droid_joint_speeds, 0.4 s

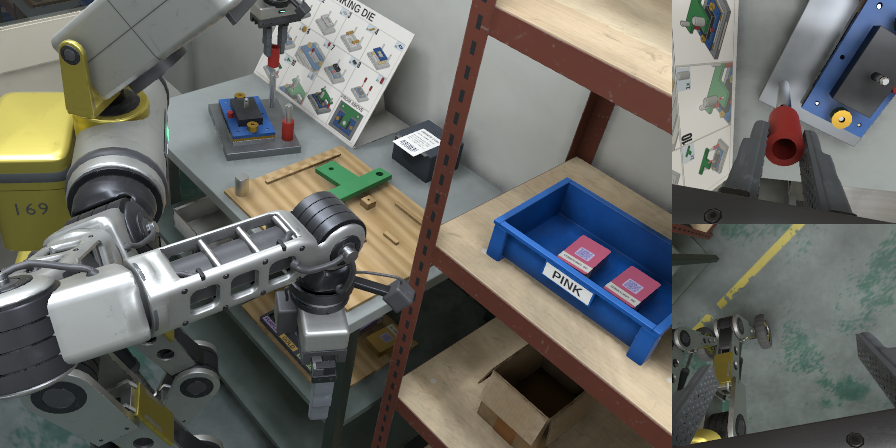R joints 25 120 -10 125 122 -89 25, 275 -375 317, 0 0 -100, 0 -100 0, 110. L joints 66 83 -60 56 83 -94 -94, 343 673 177, -1 1 -100, -91 -41 1, 25. Torso joints 388. Base. Camera 153 -895 985, 19 74 -65, 98 -16 10

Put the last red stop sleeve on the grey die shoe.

[0.00, 0.00, 0.00, 0.00, 0.00, 0.00, 0.00, 0.00, -0.04, 0.00, -0.01, 0.00, 0.03, 0.04, 0.00, 1.00, 0.000, 0.000, 0.000, 0.000]
